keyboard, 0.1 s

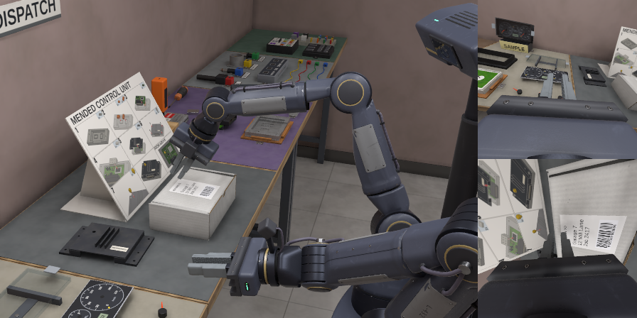R -133 671 1349, -45 89 13, 85 46 -25, 13. L -54 625 878, -96 18 24, 23 -7 97, 16. Base. Camera 788, 1 42 91, 100 -3 0

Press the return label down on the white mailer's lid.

R> a1 f8 s1
